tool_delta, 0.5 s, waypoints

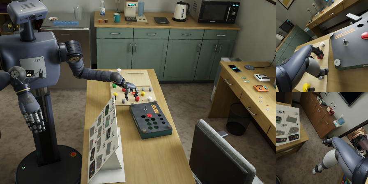R -400 778 884, 0 100 0, 63 0 -77, 96, tips 15 -12 123, 21 106 124, 4 106 125, -13 107 122, -28 104 102. L 23 1039 1488, 9 100 2, -83 9 -56, 48, tips 15 -15 124, 24 -78 125, 7 -78 125, -10 -40 66, -21 -39 60. Base. Camera 1130, 4 55 83, 100 -7 0

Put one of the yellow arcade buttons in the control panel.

R500500500t500500500 L346534518491494448501t500500500i500499500m500500500r500500500l500500500 B500500500
